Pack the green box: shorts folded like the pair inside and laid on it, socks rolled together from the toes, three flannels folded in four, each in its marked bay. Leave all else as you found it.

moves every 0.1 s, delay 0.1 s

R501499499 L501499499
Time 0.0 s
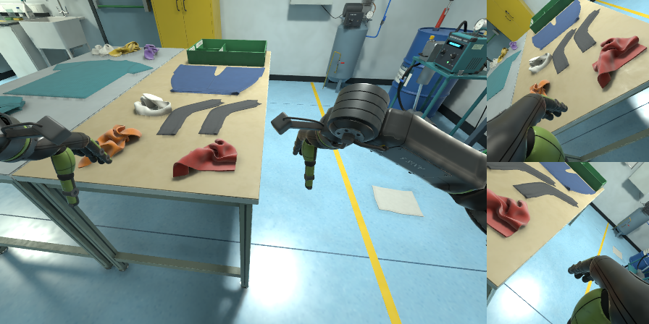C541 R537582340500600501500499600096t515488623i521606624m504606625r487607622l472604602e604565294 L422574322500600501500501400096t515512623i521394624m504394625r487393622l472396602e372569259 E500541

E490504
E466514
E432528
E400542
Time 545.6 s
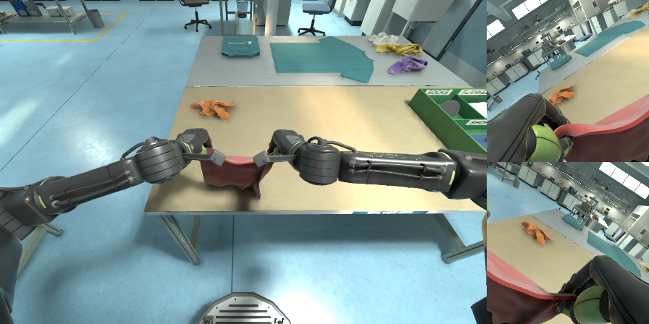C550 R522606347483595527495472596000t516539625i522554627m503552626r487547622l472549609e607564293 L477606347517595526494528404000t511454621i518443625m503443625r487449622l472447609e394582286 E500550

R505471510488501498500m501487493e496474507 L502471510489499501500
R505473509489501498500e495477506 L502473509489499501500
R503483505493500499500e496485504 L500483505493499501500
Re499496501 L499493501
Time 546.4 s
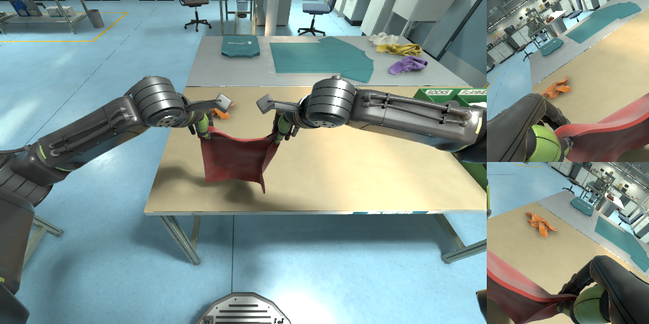C550 R523593351485599508494491599000t516539625i521554627m507552626r487547622l472549609e605552295 L478592350515599508494509401000t511454621i518443625m504443625r487449622l472447609e401572296 E500550

hold
hold
hold
hold
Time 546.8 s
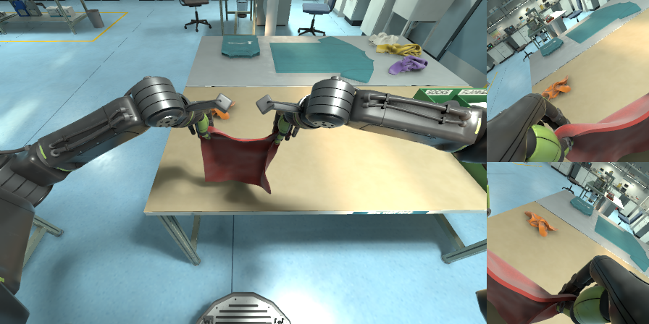C550 R524593350485599508495491599000t516539625i521554627m507552626r487547622l472549609e605552295 L478592350515599508494509401000t511454621i518443625m504443625r487449622l472447609e401572296 E500550

hold
hold
hold
hold
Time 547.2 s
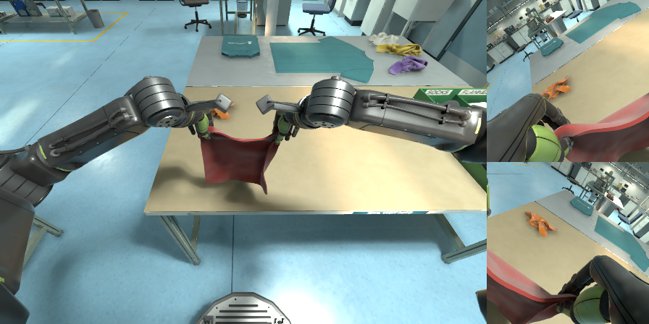C550 R524593350485599508495491599000t516539625i521554627m507552626r487547622l472549609e605552295 L478592350515599508494509401000t511454621i518443625m504443625r487449622l472447609e401572296 E500550

hold
hold
hold
hold
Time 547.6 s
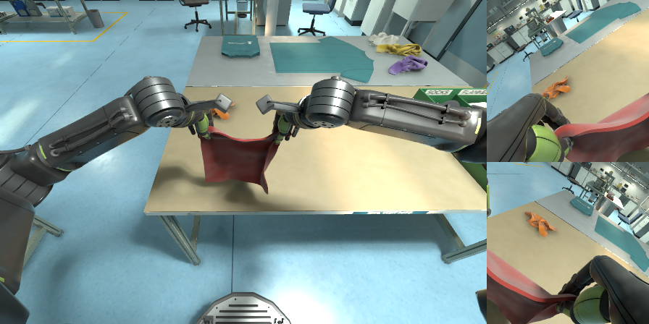C550 R524593350485599508495491599000t516539625i521554627m507552626r487547622l472549609e605552295 L478592350515599508494509401000t511454621i518443625m504443625r487449622l472447609e401572296 E500550

hold
hold
hold
hold
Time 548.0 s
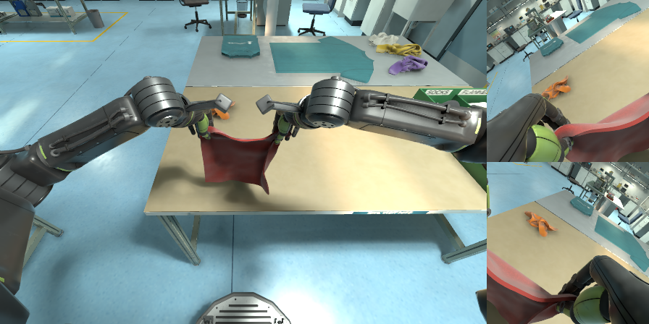C550 R524593350485599508495491599000t516539625i521554627m507552626r487547622l472549609e605552295 L478592350515599508494509401000t511454621i518443625m504443625r487449622l472447609e401572296 E500550

hold
hold
hold
hold
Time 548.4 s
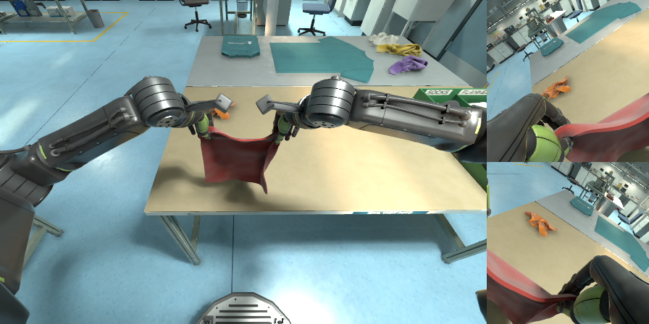C550 R524593350485599508495491599000t516539625i521554627m507552626r487547622l472549609e605552295 L478592350515599508494509401000t511454621i518443625m504443625r487449622l472447609e401572296 E500550

hold
hold
hold
hold
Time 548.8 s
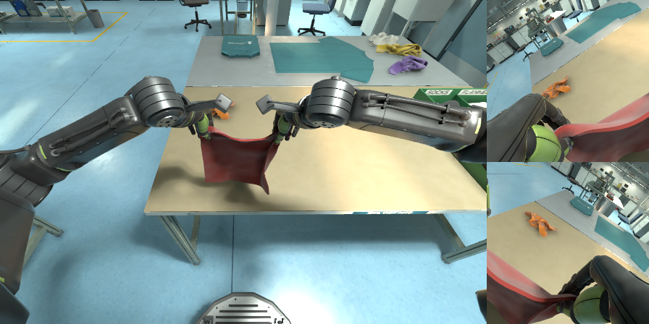C550 R524593350485599508495491599000t516539625i521554627m507552626r487547622l472549609e605552295 L478592350515599508494509401000t511454621i518443625m504443625r487449622l472447609e401572296 E500550

hold
hold
hold
hold
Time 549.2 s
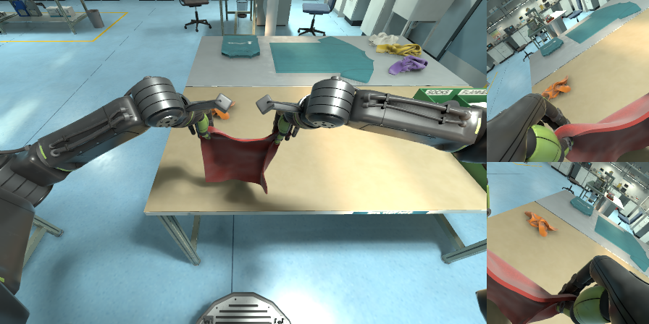C550 R524593350485599508495491599000t516539625i521554627m507552626r487547622l472549609e605552295 L478592350515599508494509401000t511454621i518443625m504443625r487449622l472447609e401572296 E500550

hold
hold
hold
hold
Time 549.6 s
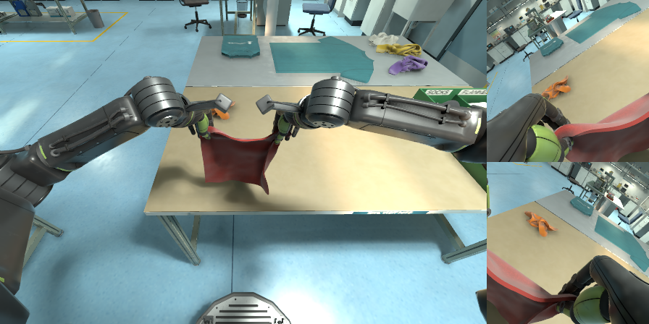C550 R524593350485599508495491599000t516539625i521554627m507552626r487547622l472549609e605552295 L478592350515599508494509401000t511454621i518443625m504443625r487449622l472447609e401572296 E500550

hold
hold
hold
hold
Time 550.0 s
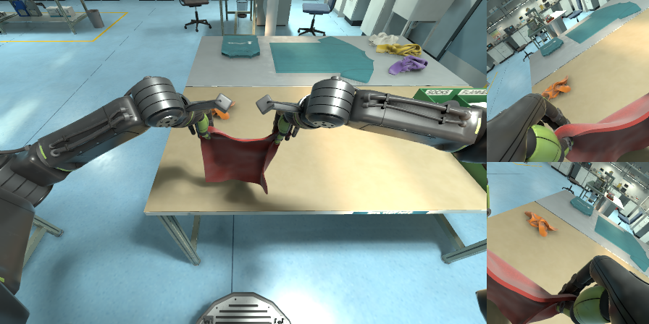C550 R524593350485599508495491599000t516539625i521554627m507552626r487547622l472549609e605552295 L478592350515599508494509401000t511454621i518443625m504443625r487449622l472447609e401572296 E500550

hold
R499500500498501496500 L499501500498500500500
R496500500497501492500 L500501501496500500500
hold
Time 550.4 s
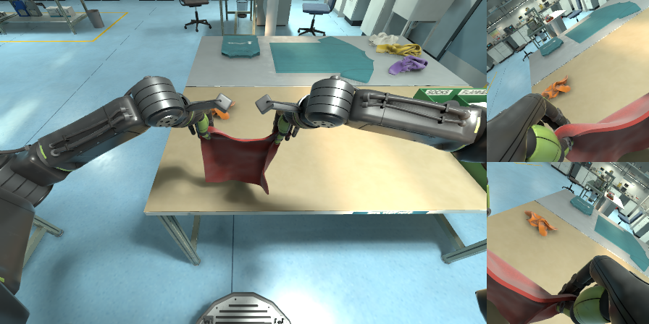C550 R524593350486599508495492599000t516539625i521554627m507552626r487547622l472549609e604552296 L478592350515599508494508401000t511454621i518443625m504443625r487449622l472447609e401572296 E500550

L499500500
hold
hold
hold
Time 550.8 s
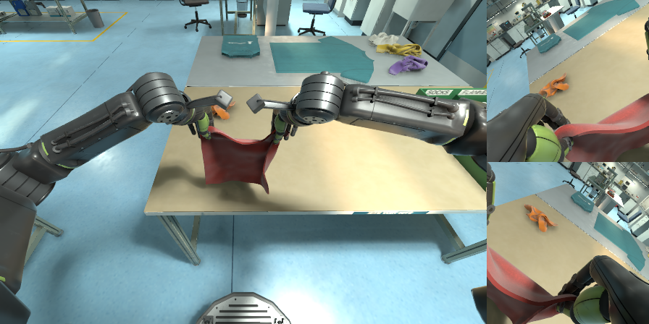C550 R523593351492600505495494600000t516539625i521554627m507552626r487547622l472549609e601551298 L479593351515599504494505400000t511454621i518443625m504443625r487449622l472447609e402572297 E500550

hold
R500500499
R500500499 L499500499
hold
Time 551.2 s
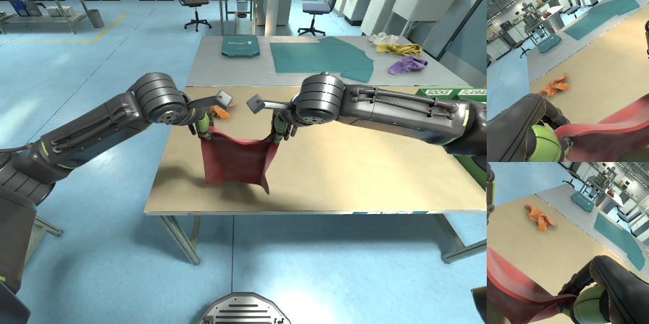C550 R523593351492600505495494600000t516539625i521554627m507552626r487547622l472549609e601551298 L478593351515599504494505400000t511454621i518443625m504443625r487449622l472447609e402572297 E500550

hold
hold
hold
hold
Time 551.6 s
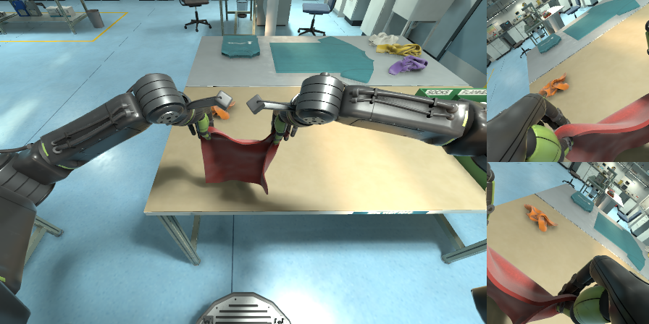C550 R523594351492600505495494600000t516539625i521554627m507552626r487547622l472549609e601551298 L478593351515599504494505400000t511454621i518443625m504443625r487449622l472447609e402572297 E500550

B504496500
B512487500
L501499501 B521476500
R506502503499500500500 B528467500
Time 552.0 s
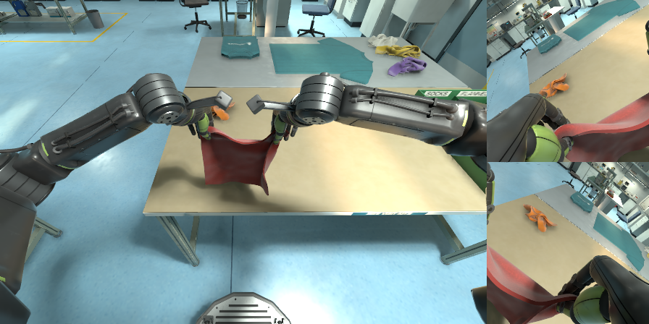C550 R523593351493600506495494600000t516539625i521554627m507552626r487547622l472549609e603551300 L479593351515599505494506400000t511454621i518443625m504443625r487449622l472447609e403572298 E500550

B535460500
B539456499
B542453499
B541453500
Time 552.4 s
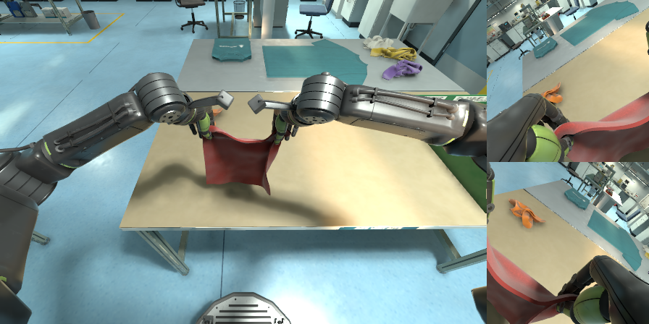C550 R523594351492600505495495600000t516539625i521554627m507552626r487547622l472549609e601551298 L479593351514599504494505400000t511454621i518443625m504443625r487449622l472447609e402572297 E500550

B539456500
B535461500
B530467500
B522475500
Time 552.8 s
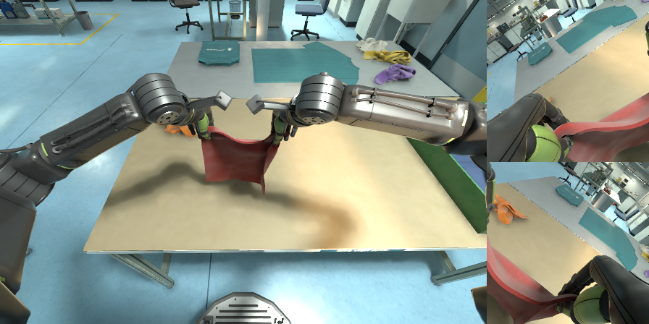C550 R522594350492600505495495600000t516539625i521554627m507552626r487547622l472549609e600551298 L478593350514599504494505400000t511454621i518443625m504443625r487449622l472447609e401572296 E500550

B513485500
hold
hold
hold
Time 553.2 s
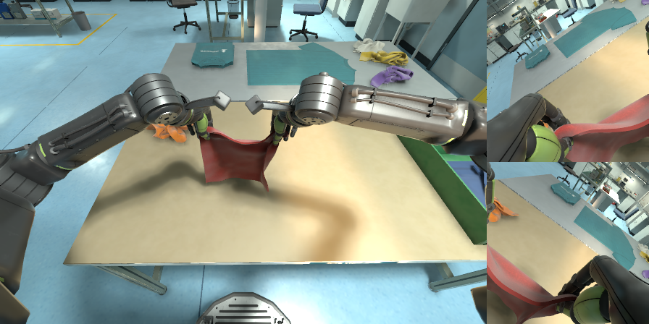C550 R522594349492600505495495600000t516539625i521554627m507552626r487547622l472549609e599551297 L477593350514599504494505400000t511454621i518443625m504443625r487449622l472447609e399572295 E500550

hold
hold
hold
hold
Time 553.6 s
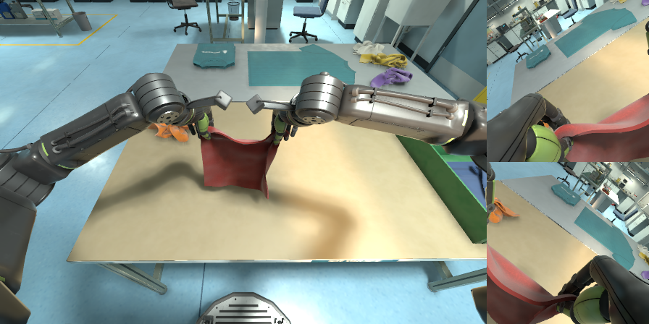C550 R523594351493600505495495600000t516539625i521554627m507552626r487547622l472549609e601551299 L478593351515599504494505400000t511454621i518443625m504443625r487449622l472447609e402572297 E500550

R500498498
hold
hold
R500499499 L500499499
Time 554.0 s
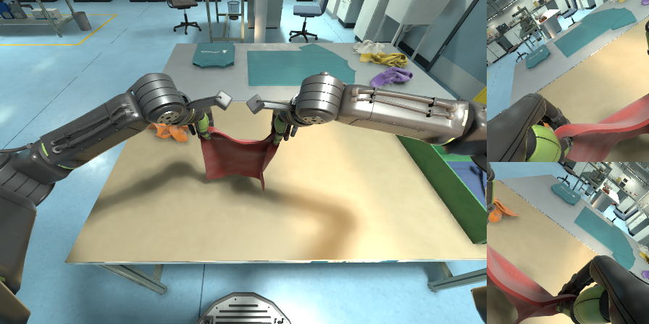C550 R523594351492600505495495600000t516539625i521554627m507552626r487547622l472549609e601551298 L478593351515599504494505400000t511454621i518443625m504443625r487449622l472447609e402572297 E500550

hold
hold
R504503491499500500500 L503503491499500501500
R506506483498500500500 L506506483498500501500
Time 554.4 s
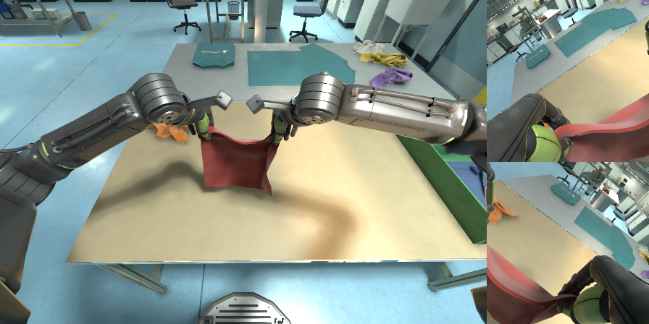C550 R523594351492600505495495600000t516539625i521554627m507552626r487547622l472549609e601551298 L478593351515599504494505400000t511454621i518443625m504443625r487449622l472447609e402572297 E500550

R508508480498500500500 L509508480498500502500
R509509480498500499500 L509508480498500502500
R509509480497500499500 L509509480498500502500
R506509484497500500500 L506509483497499502500
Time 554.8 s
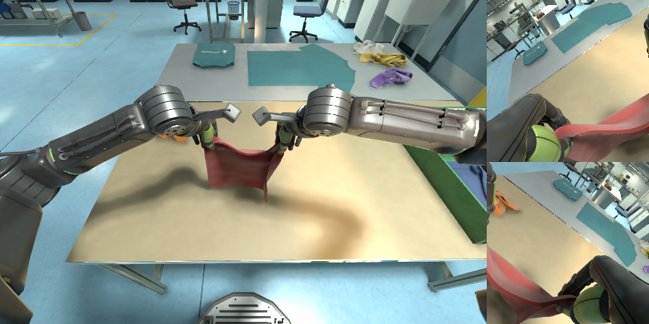C550 R526597343493600502495497600000t516539625i521554627m507552626r487547622l472549609e605553295 L481596344512599502494502400000t511454621i518443625m504443625r487449622l472447609e403574297 E500550

R500511499496500500500 L500511498496500501500
R494513514495500499500 L494513515495500501500
R491514523494500499500 L490514523494500500500
R491513524494500499500e482502513 L489514524494500500500
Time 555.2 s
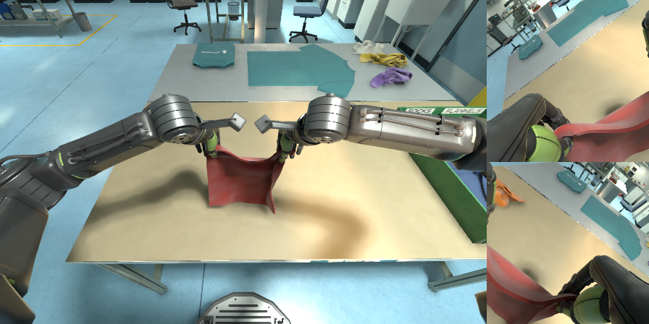C550 R526602343493600496495503600000t516539626i521554627m507552626r487547622l472549609e604555296 L482602343510599496495497400000t511454621i518443625m504443625r487449622l472447609e405576298 E500550

R490512522496500500500e482503512 L489513522495500500500
R490511520498500500500e483503511 L489512520497500500500
R490512519498500500500e481506511 L489512520498500500500
R490512519497500500500e482506510 L489512520498500500500
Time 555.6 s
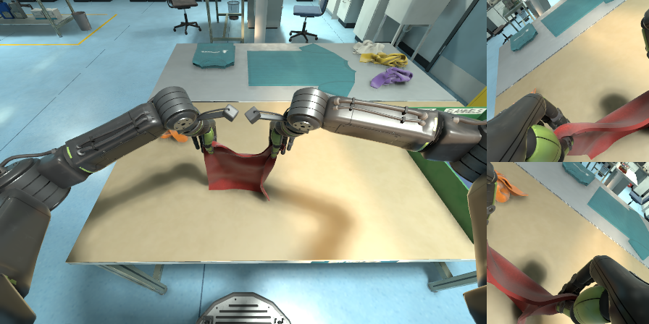C550 R522609352493599489495510599000t516539626i521554627m507552626r487547622l472549609e597556300 L478608352510599489494489401000t511454621i518443625m504443625r487449622l472447609e405576297 E500550

R490511520497500500500 L489511520498500500500
R490511520498500500500 L488512520497500501500
R490511520498500500500 L489512520497500501500
R491511519498500500500 L490511519498500500500
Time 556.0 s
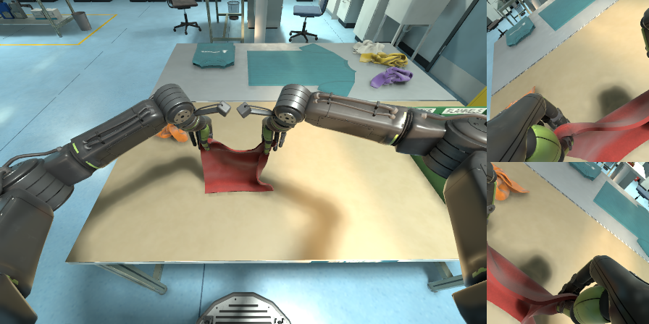C550 R518614361494599484495515599000t516539626i521554627m507552626r487547622l472549609e589559305 L474613361510598484494485401000t511454621i518443625m504443625r487449622l472447609e407577298 E500550

R495506511 L493506512
hold
hold
R501498499
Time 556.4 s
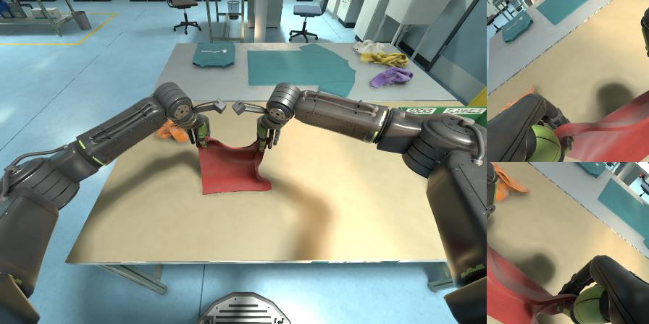C550 R515618366494598482495518598000t516539626i521554627m507552626r487547622l472549609e584561306 L471617366510598482494483402000t511454621i518443625m504443625r487449622l472447609e408577298 E500550

hold
hold
hold
hold
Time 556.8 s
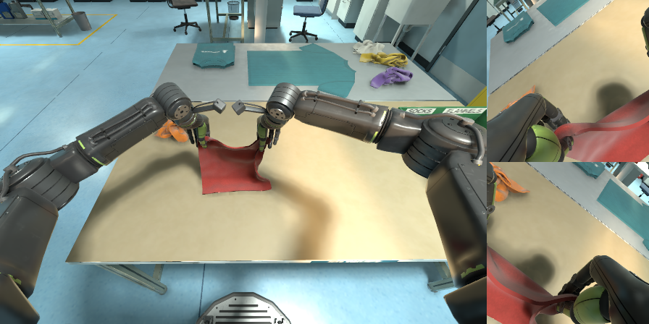C550 R515617366493598483495517598000t516539626i521554627m507552626r487547622l472549609e584561307 L471616366510598482494483402000t511454621i518443625m504443625r487449622l472447609e408577299 E500550

hold
hold
R501506506 L499506506
R500513514499500499500 L498514513499500500500
R499517517 L498518517498500501500
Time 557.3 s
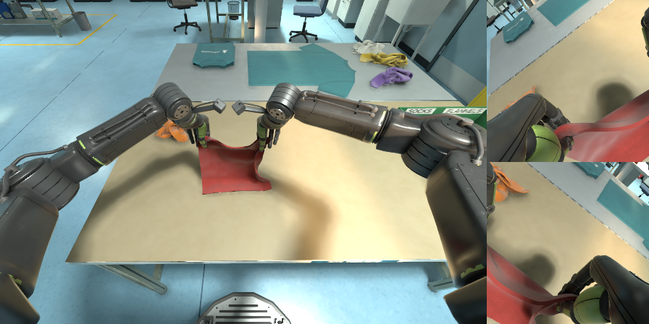C550 R515618367493598483495517598000t516539626i521554627m507552626r487547622l472549609e583561307 L471617367510598483494483402000t511454621i518443625m504443625r487449622l472447609e409578299 E500550

R499517517499500500500 L498517517
R499517516499500500500 L498517516499500500500
R500516516 L498517515
R499516516499500500500 L499516516499500500500
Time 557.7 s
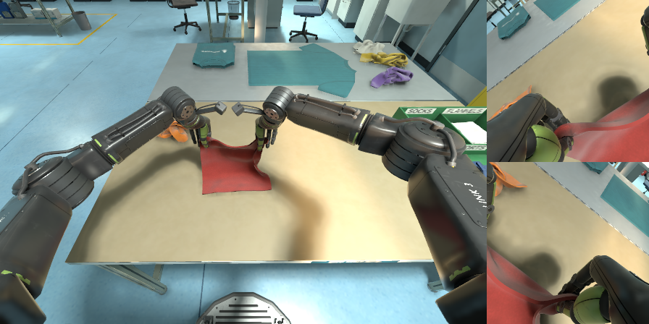C550 R514626374494598480495519598000t516539626i521554627m507552626r487547622l472549609e576565308 L470625374509598480494480402000t511454621i518443625m504443625r487449622l472447609e414579301 E500550

R499516516 L498517516
R500516515 L498516515
R501516514 L499515514
R501515514 L500515513
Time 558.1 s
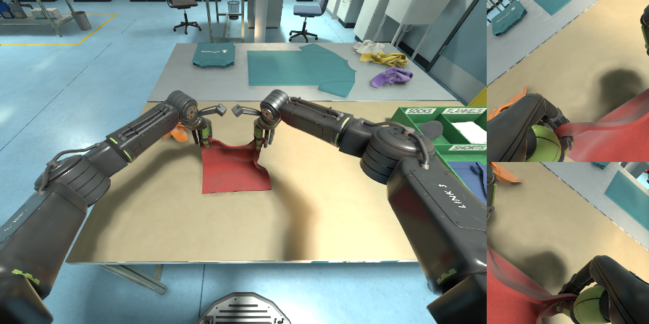C550 R514633382494598479495521598000t516539626i521554627m507552626r487547622l472549609e568569309 L470633382510597478494479402000t511454621i518443625m504443625r487449622l472447609e421580303 E500550

R501514513 L500515512
R501514513 L499515512
R501513512 L499513512
R501508506 L500508507
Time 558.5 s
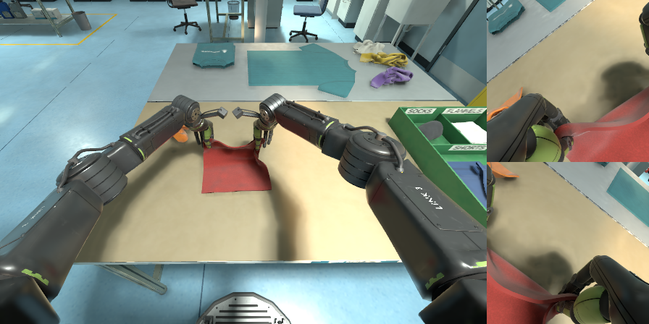C550 R514639387494598479495521598000t516539626i521554627m507552626r487547622l472549609e558572310 L470638387510597479494479402000t511454621i518443625m504443625r487449622l472447609e429581305 E500550

R501502501
L500498499
hold
hold
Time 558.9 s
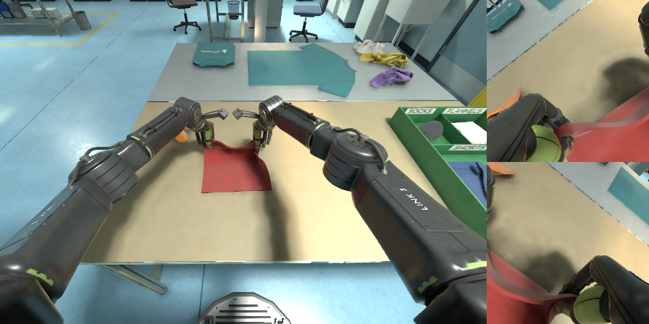C550 R514642390494598479495521598000t516539626i521554627m507552626r487547622l472549609e552573309 L470642390510597479494479402000t511454621i518443625m504443625r487449622l472447609e433581306 E500550

hold
R502495494504501502500 L500495495504499499500
R502491490508501503500 L499491491507499498500e474505492
R502490487509500504500e539497498 L499490488509500497500
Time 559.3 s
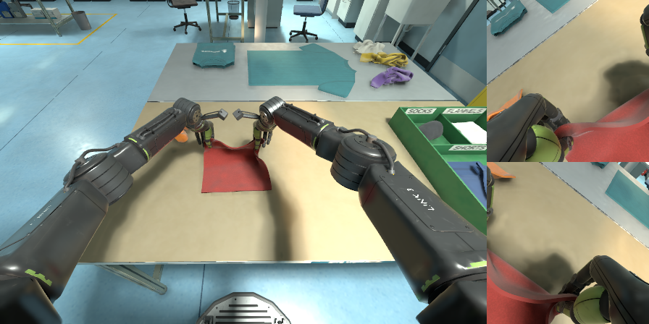C550 R514641390492598483495517598000t516539626i521554627m507552626r487547622l472549609e556573309 L470641389511598483495483402000t511454621i518443625m504443625r487449622l472447609e431581305 E500550

R501490488509500505500 L499489488509500496500
R501490489509501505500 L499490488509500496500
R501491489509500504500 L499492488509499496500
R501494487509499504500 L499494487510499496500
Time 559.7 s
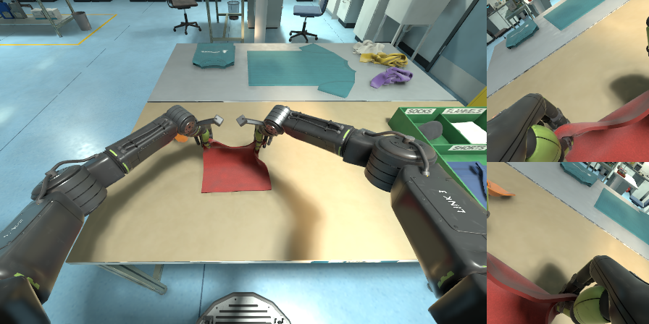C550 R514638386486599497495502600000t516539626i521554627m507552626r487547622l472549609e572572308 L470637386516599496494497400000t511454621i518443625m504443625r487449622l472447609e418584300 E500550

R501497484509499505500 L500496485510499497500
R502498483510499505500 L500497483511498497500
R502497484511499505500 L501498482511498496500
R501498484511499505500 L501498483511498496500
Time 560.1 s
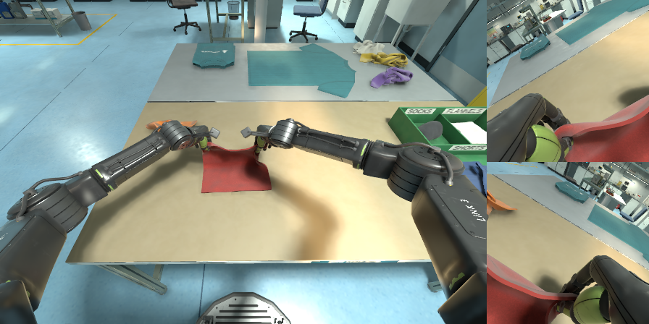C550 R514636381480598509494489599000t516539625i521554627m507552626r487547622l472549609e583575304 L470636381520597510497511401000t511454621i518443625m504443625r487449622l472447609e409589292 E500550

R501499484510499505500 L500499483510498497500
R501502483510499504500 L500502482510499497500
R501505482511499503500 L501505481511500498500
R501507480511500503500e511520483 L501506481511499499500
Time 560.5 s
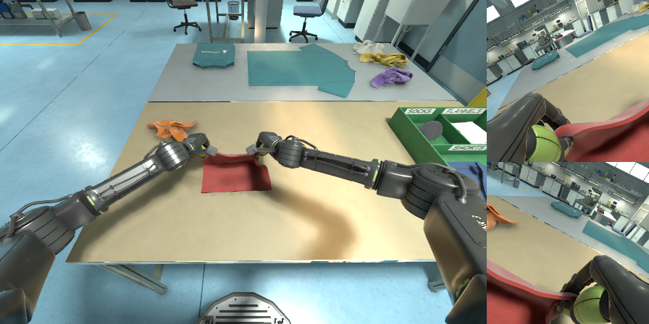C550 R514637375473593526494471596000t516539625i521555627m507553626r487547622l472549609e591582297 L470636374525593528500528404000t511454621i518443625m504443625r487449622l472447609e403596284 E500550

R501507481511500503500 L502507480511499499500e496517478
R502508481511500503500 L502507480511499499500
R501508481511500503500 L501508480511499499500
R501511481511500502500 L501511481511499499500
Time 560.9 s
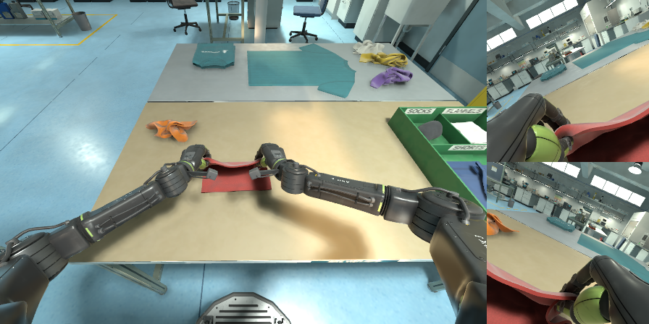C550 R515640368470586541495456590000t516540625i521555627m507553626r487547622l472549609e595591289 L470639366525587543502544410000t511454621i518443625m504443625r487449622l472447609e401603273 E500550

R500515482511500501500 L502515481512499500500
R501518482512500501500 L502517481512499500500
R500517483512500501500 L501517482511499500500
R500511488 L501511488507500501500
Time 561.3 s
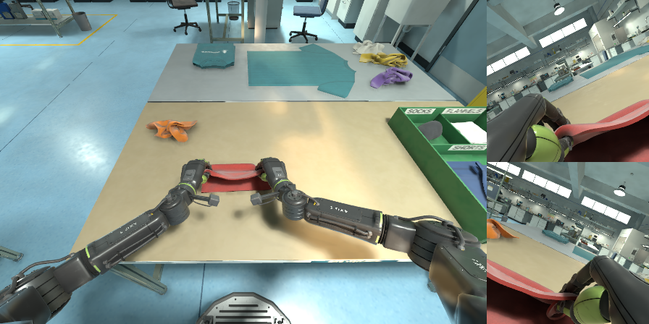C550 R515646361468578554496442581000t516540625i521555627m507553626r487547622l472549609e596601279 L470645359525578557504558419000t511454621i518443625m504443625r487449622l472447609e403613260 E500550

R500503496503500500500 L501503495503500501500
hold
hold
R500499499
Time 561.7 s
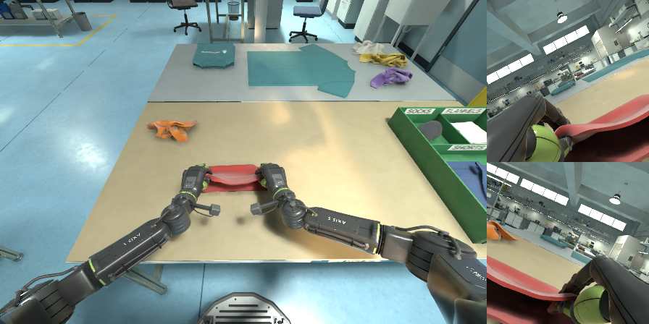C550 R515648359468575558496438578000t516540625i521555627m507553626r487547622l472549609e595605276 L470647358524576560504562421000t511454621i518443625m504443625r487449622l472447609e405616255 E500550

hold
hold
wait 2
R500498500t503537480i498476489m498487493r500501500l500501500
R500496500t501522490i499486494m498493496r500505500l500504500
